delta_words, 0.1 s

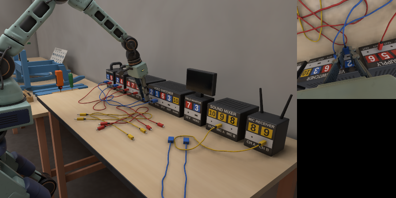R -18 351 1169, 25 95 18, -60 1 80, 20. Base. Camera 415, 0 30 95, 100 0 0

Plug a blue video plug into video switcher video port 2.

R right 2 up 1 away 2 tipaway 0 close 20 B500500500
